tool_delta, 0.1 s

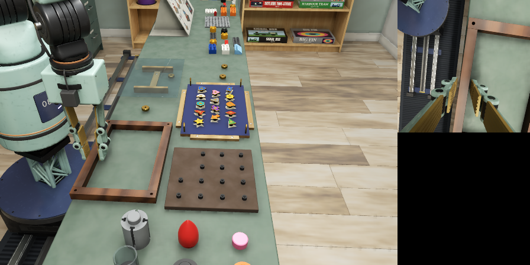R -278 561 682, 0 100 0, 100 0 -6, 33. Base. Camera 589, 0 60 80, 100 0 0

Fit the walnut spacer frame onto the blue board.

R500500500500500500467 B500500500
